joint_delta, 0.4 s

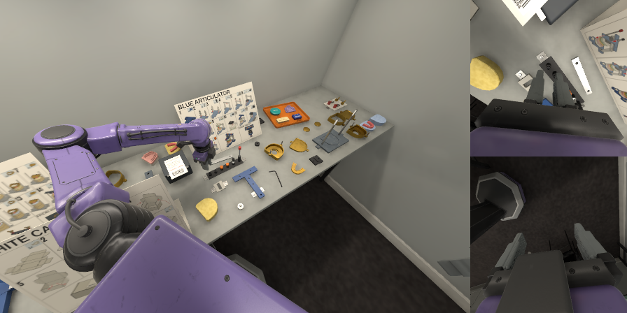R joints 150 89 44 118 -38 -127 29, 401 -400 254, 0 0 -100, 71 -71 0, 94. L joints 101 82 64 120 -69 -91 -11, 410 349 90, 0 0 -100, 98 22 0, 21. Torso joints 815. Base. Head 29 52. Camera 116 37 674, 54 30 -79, 49 -87 0

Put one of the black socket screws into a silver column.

L492492492495486518517500 B500500500
